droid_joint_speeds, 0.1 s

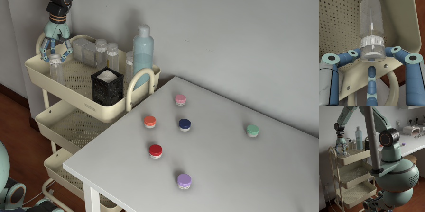R joints -10 32 98 8 48 -109, 449 123 56, -15 11 -98, -39 91 16, 45, tips 0 -30 146, 29 17 146, -25 14 146. Torso joints 195. Base. Camera -433 -831 821, 69 37 -62, 52 -85 6

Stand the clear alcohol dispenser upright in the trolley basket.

[-0.37, -0.10, -0.15, -1.01, 0.54, 0.94, 0.69, 0.000, 0.000, 0.000, 0.000, 0.000, 0.000, 0.000, 0.000, 0.000, 0.000, 0.000, 0.000, 0.00]
